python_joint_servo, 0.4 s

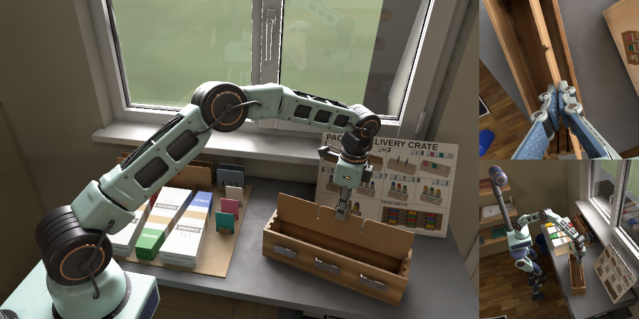R joints 41 55 -21 59 19 69 45, 437 -499 184, 0 1 -100, 97 -26 0, 2. Torso joints 382. Base. Camera -342 -384 846, 82 18 -55, 21 -98 -1
arm.servo_j([0.710, 0.954, -0.372, 1.035, 0.330, 1.210, 0.781])
arm.gripper.move(0.002)
torso.move(0.382)
base.move(0.000, 0.000, 0.000)

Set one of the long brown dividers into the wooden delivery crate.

arm.servo_j([0.711, 0.962, -0.369, 1.046, 0.333, 1.190, 0.779])
arm.gripper.move(0.000)
